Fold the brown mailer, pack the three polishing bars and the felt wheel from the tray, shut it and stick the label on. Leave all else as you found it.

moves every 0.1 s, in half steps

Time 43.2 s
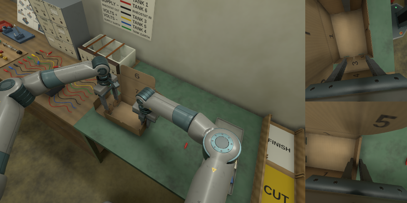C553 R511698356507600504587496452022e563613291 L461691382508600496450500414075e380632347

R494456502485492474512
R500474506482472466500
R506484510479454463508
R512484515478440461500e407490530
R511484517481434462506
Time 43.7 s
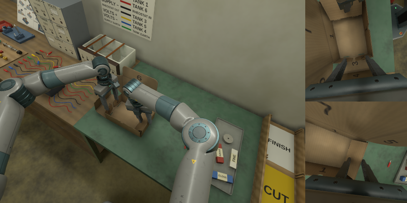C553 R511693357529596496593471476049e547609297 L461691382508600496450500414076e380632347

R511484523487430462500
R510486526495426465503
R507490528499424470500
R505498524503422475506
R503508518503422481500
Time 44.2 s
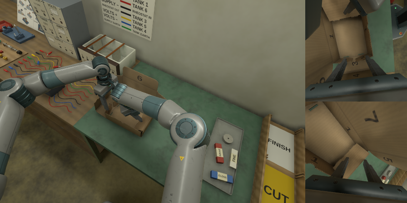C553 R512691363547587514584451524059e539604298 L461691382508600495450500414075e380633347

R502518510502428484512
R501526502499438486500
R497528493497448486512
R499520487495456487500
R506510487494460490500
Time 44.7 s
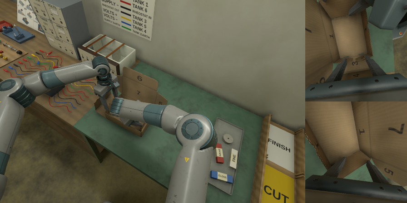C553 R512695363547582532562443554084e542602297 L461691382508600495450500414075e380633347

R510506487493462492500
R510506487491466495500 L501514497
hold
R508510493
R506524493
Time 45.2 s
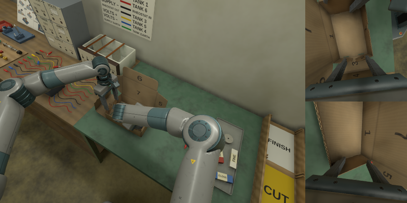C553 R512695362543582538550443565085e547600295 L461691382508600495450500414075e380633347

R506538493
R506552493
R507558495
R507556495
hold
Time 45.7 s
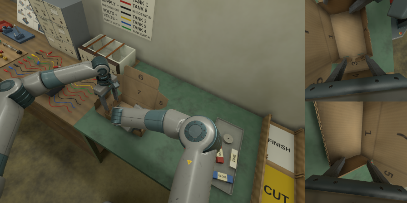C553 R513696362546578542547439563087e545602296 L461691382508600496450500414075e381633347

hold
R506554493487500510507
R506554493487500510505
hold
hold
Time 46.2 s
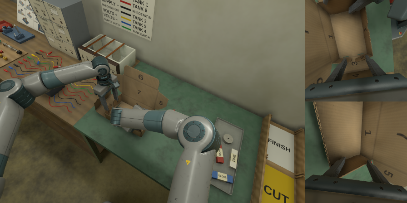C553 R513696362547577542547437562086e544602296 L461691382507600495450500414075e381633347

R505554491485500510507
hold
hold
R507546491484496513510
R508538488484492513500
R510528487485490510495
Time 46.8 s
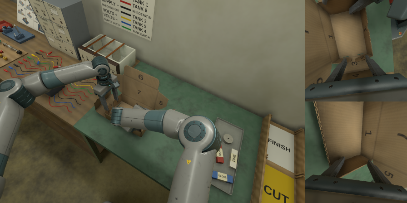C553 R513696362546578542547439563092e545602296 L461691382508600495450499414075e381633347

R511522485485488510500
R509520486487488510497
R509524484
R509532484
R509542484
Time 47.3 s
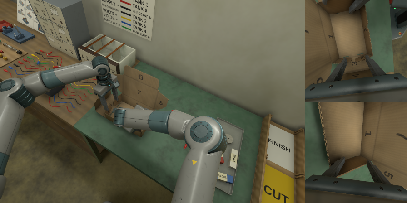C553 R513696362542579544546440565089e548601294 L460691382507600495450499414075e381633347

R509552484
R509560484
R509562484
hold
R503502501500500500500 L503502501
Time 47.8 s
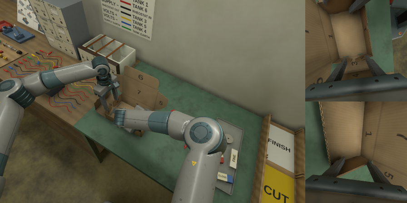C553 R513696362542579545545439565090e548602295 L460691382507600495450500414074e381633347

hold
L503502501500500500500
R504502500
L502502499
hold
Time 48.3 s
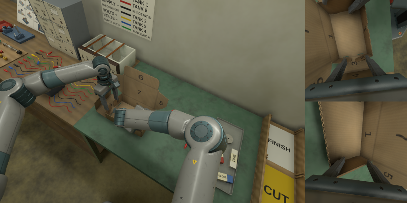C553 R513696363542579545545439565088e548601294 L461691382507600495450499414075e381633347

L504506499498496501500
L504512499494492502500
L503518497491492506500
L500522496491494506500
L500522496491498506487
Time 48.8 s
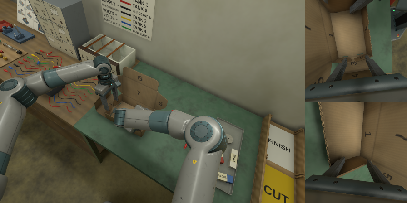C553 R513696363542579545545439565088e548601295 L461691382506600492453496412072e382633347

L500522496
L501518497496500501500
hold
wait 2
R500516496494502502500
R502530493491504504500
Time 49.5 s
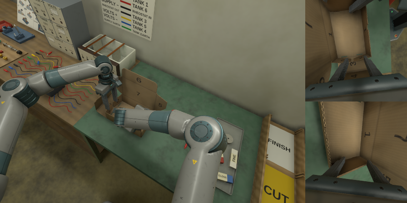C553 R513696363542579545545439565087e548601295 L461692382505599490453493412061e384633348

R503544490488504503500
R504554490486506503500
R504556490487506505500
hold
R505554491
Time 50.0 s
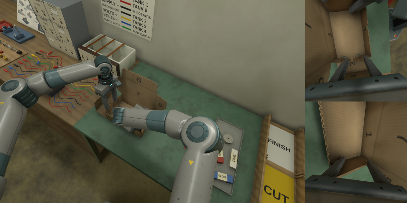C553 R513697362544579542545440566090e546602296 L460691381505599490453493412061e384633348

R503502503500500500500 L503502503500500500500
hold
R503502501499500503500
hold
hold
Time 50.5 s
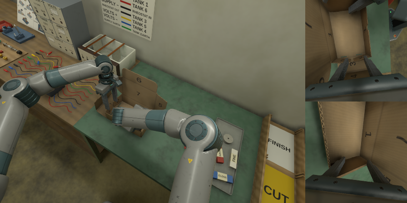C553 R513697363545578543544439566088e545602295 L461691381504599489453492412061e384633348

R506492498494518511500
R503480497491534521500
R477474501489542543500
R443476503488538563491
R422504505489534580500
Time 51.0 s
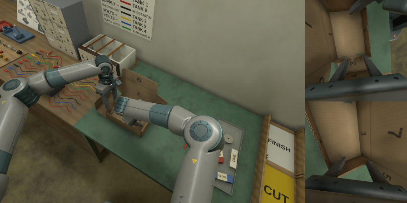C553 R510694363537588530566452558079e548603295 L461691382505599489453493412061e384633348

R420536506489532586492
R431562504490528584500
R447574502492524572495
R465572499495516552500
R481562497
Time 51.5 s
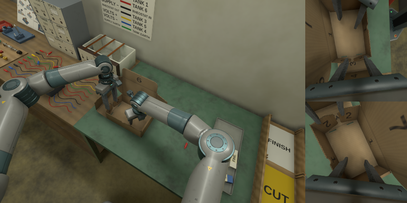C553 R497704364492598521589498545066e562620293 L461691382504599489453493412061e383633347

R492540497
R497522497
hold
hold
L498462501498496501500
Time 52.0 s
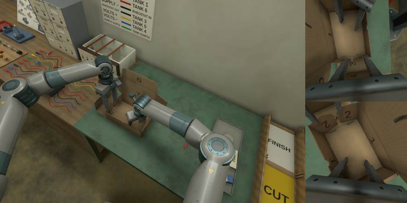C553 R497707364489597522590501544066e564623292 L461691381505599490453493412061e384633348

L495424504497490499500
L488412509493466498500
L482428514486440497512
L475458518481416495500e476486494
L472476522476402492525e465498492
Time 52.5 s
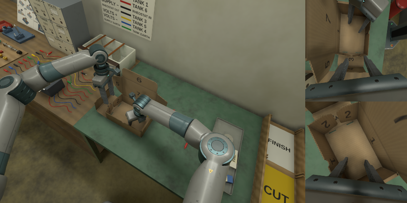C553 R497707365489597522590500544066e564623292 L458679383509598485478488403061e382628347

L470488523474394493500e458504491
L468492523474390493539e453510491
L468496523474390493500e445510487
L468496523474390493513
L472500522473394491500
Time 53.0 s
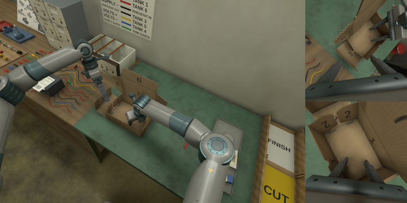C553 R497707365489597522590500544066e564623292 L452677388527594482547470417113e371629345

L477512518472400489512
L491542510473422485500
L507570502475448480503
L520600492480472476500e473574485
L531610486483488472500e487578490
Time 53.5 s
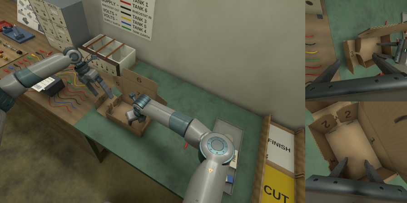C553 R497707365489597522590500544066e564623292 L450686390546587483576451457128e361638341

L539584478
L548544475
L552500473498500494500
L548474475
L542456477
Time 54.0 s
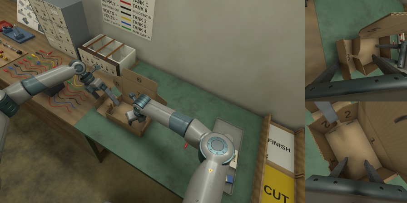C553 R497707365489597522590500543066e564623292 L458695386554582480572443461128e361645340

L542448477499500496495
L542448477493500488500
L539452478489500478485
L531462481482502464500
L525474486477502458481e492542490
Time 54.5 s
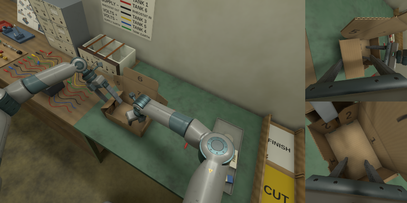C553 R497707365489597522590500543066e564623292 L466686382561576476566435463109e362644341

L512494493
L500508500492500484481
L493518505499500498500
L493522503505500507480
L493524503511500523500
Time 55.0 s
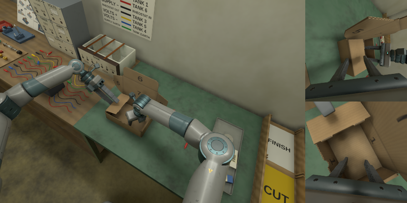C553 R497707364489597522590500543066e564623292 L465687382569566471558425468053e361649340

L502520499519500538495
L504520499526500550500
L504518499530498555495
L502516499532498558500
L502516499532498558495
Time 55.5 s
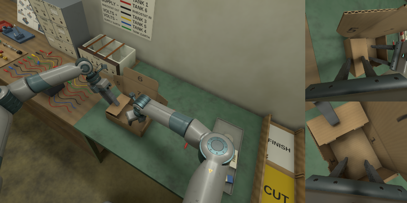C553 R497707364489597522590500543066e564623292 L466691382545588484577453458043e367639343

L504518500530500555500e570444524
L507518497528500549504
L507522497525500548500
L506526498524500544504
L506540498517500532500
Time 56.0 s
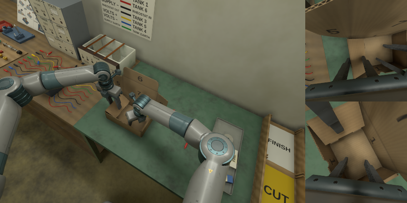C553 R497707364489597522590500543066e564623292 L466695381511599502587491452047e381630347

L502552499
L494556502
L488550507501500502486
L482534509
L478518511500500500460
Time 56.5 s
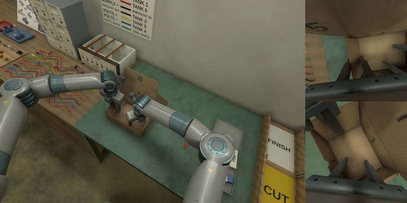C553 R497707364489597522590500543066e564623292 L465704382503600507588500452034e384633348

L482510509500500500466
L489508504
L496508501500500500500
L498506501
hold
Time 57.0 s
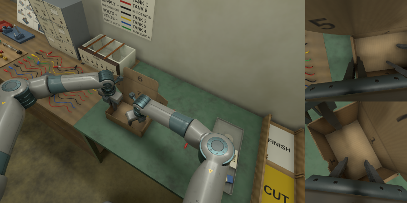C553 R497707364489597522590500543066e564623292 L463705383504600507588500452009e382634347

hold
hold
hold
hold
hold
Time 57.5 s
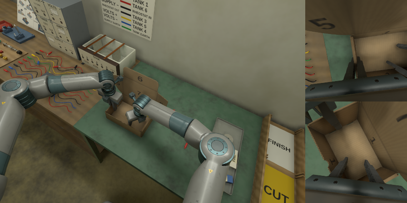C553 R497707364489597522590500543066e564623292 L463705384503600507588500452009e382634347

hold
hold
L502504499500500500510
L502504499500500500506
hold
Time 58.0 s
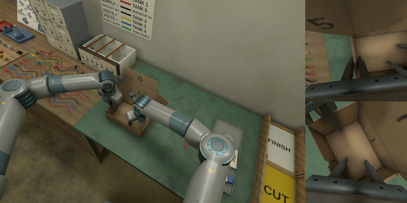C553 R497707364489597522590500543066e564623292 L463705383503600507588500452019e382634347

hold
L498496501
Re501522502 L500470500503500503500e507476502
L499436498506500509507
L503424497508500516500
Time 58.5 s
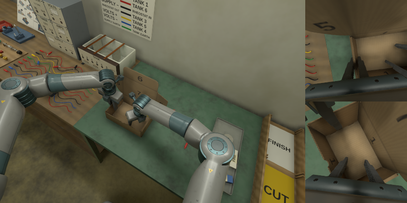C553 R497707365489597522590500543066e564623292 L463701383501600508588503452022e382631347

L507438495513500523519
L509464501516516530500
L507480508519536538508
R499518496497498503500 L508486514520554539500
L507484519521564541506
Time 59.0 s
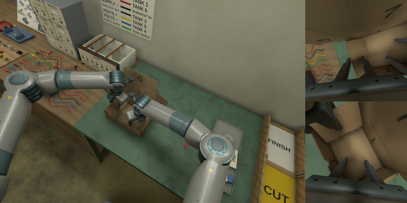C553 R496707365489597522590501544066e564623292 L464694384483596522574527438049e393623348

L511484522523568536500e539474500
L515486522524572529503e521472498
L518488523525574520500
L519494521523576515505
L516504518519576510500
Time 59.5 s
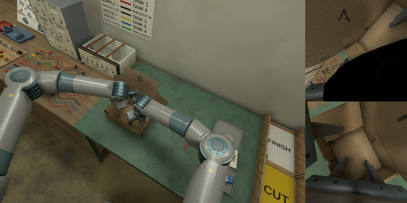C553 R496707365489597522590501544066e564623292 L468691388484587546530549418059e396618348

L511514513516576509512
L506524504514568509500
L500530494513558510512e455512496
L494524491509548512500e464502495
L491516493506542510500e465500494
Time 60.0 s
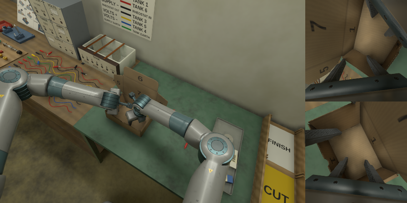C553 R496707365489597522590500544066e564623292 L469695389501582557491557418084e387619347

L488508498503540512500
L487508499500538511500
L489506500499528509500
L491506499
L493516498
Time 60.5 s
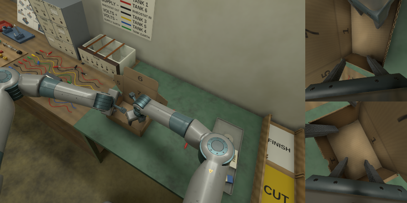C553 R496707365489597522590501544066e564624292 L468695388509581558472558423085e380619346

L492530501
L492542501
L492554501
L492556501
hold
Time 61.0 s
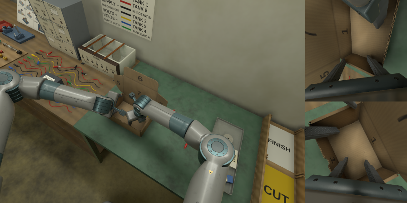C553 R496707365488597523590501544066e564624292 L468697388510579561472561426086e380621346

hold
hold
L489548500487500505500
L489546500487500505504
L491534499486494503500
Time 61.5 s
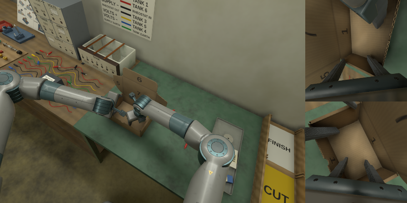C553 R496707365488597523590500544066e564624292 L468697388510578561472561426089e380621346

L493516498488488503500
L497496499487480501500
R500516494 L499478496487476499500
R505482491 L496454491470470488500e503468497
R515436488 L496428484448466473460
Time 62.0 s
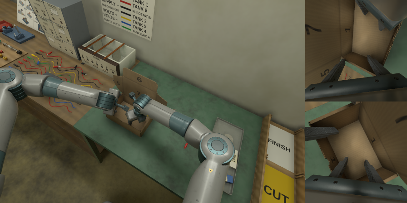C553 R497707365488597521590501544066e564623292 L467694388504584554484554417090e382619346

R532394483496504501500e525436477 L491410478431462463460
R548364479497512499496 L485402472425458457460
R567368474497518497500 L458410476436446463484
R583382470494524496500 L429426485452434476500
R602414458494526496500 L403444493464424491500e447482480
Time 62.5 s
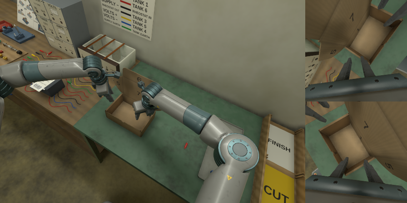C553 R508683360491598520594501535062e571609286 L459677385514597518525514404036e372614343

R616448441495524498500 L385454496472418500500e451474479
R627478428497524499500 L376456497476414505500
R631494423498522501500 L374456496478414509500
R633504422500520500500e593502409 L374458498478412509500
R634508426498520501500e589506405 L374460498478414509500
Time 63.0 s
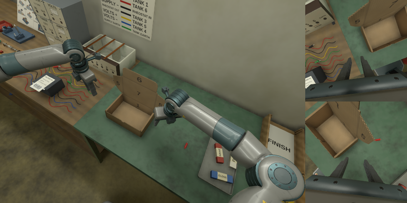C553 R533679347495598520598501520062e588605269 L435668385504600506575501434036e360609338

R634512430497518499500e581510406 L405470499483434507500
R635514434498518501500e575518406 L443482497
R637518439498518501500e567520409
R641522444500518500500 L495496498499496503500
R643522448500516500500
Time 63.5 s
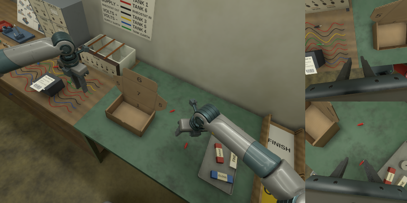C553 R561682335497598520600502507062e604607249 L425665385501600501588500453036e355608335

R641524449499516498500
R642524450497516499500
R640524451497518499500e536526423
R642524452500518500500e533526425
R642524452500516500500e528524429
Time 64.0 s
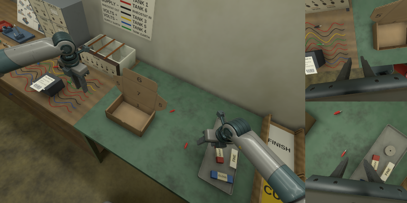C553 R589687325499598520600502496062e613613232 L425665385500600501588500453036e356608336

R642524452500516500500
R638524452500516500500
R604516463499514498500
R561508476
hold
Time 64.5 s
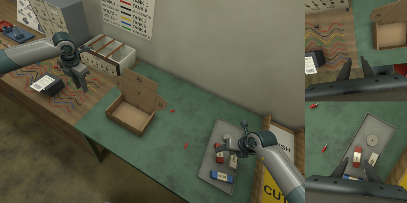C553 R611691318500598519599502487062e617618220 L426665385500600501588500452036e356608336

R505500496
hold
hold
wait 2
R498498501 L498500501
L496502501
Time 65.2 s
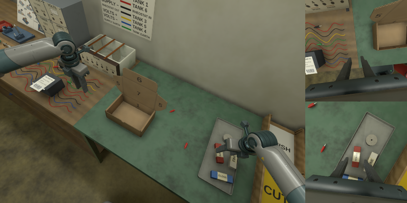C553 R611691318501598519599502486062e617618220 L425665385500600501588500452036e356608336

hold
hold
hold
hold
R497532503502500499486
R496564510503502497500
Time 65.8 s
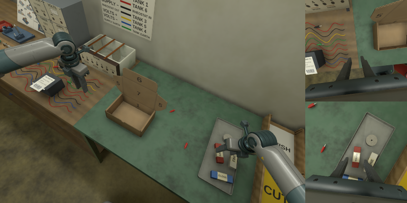C553 R611692318501598520599502486054e617618220 L425666386500600501588500452036e356608336

R496574512
R498562512e497520520
R499544509e497512519
R498534505
R499522503
